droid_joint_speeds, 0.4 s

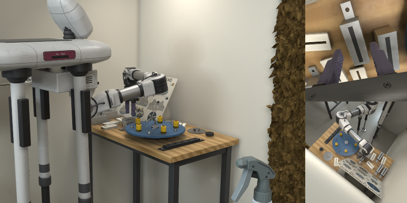R joints 29 103 -87 103 -77 90 -98, 696 197 78, 0 1 -100, -15 -99 -1, 47. Torso joints 590. Base. Camera -824 -1472 595, 70 69 -20, 70 -71 1

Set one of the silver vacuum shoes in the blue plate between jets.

[0.00, -0.08, -0.08, 0.04, -0.09, -0.06, -0.11, 0.57, 0.000, 0.000, 0.000, 0.000]
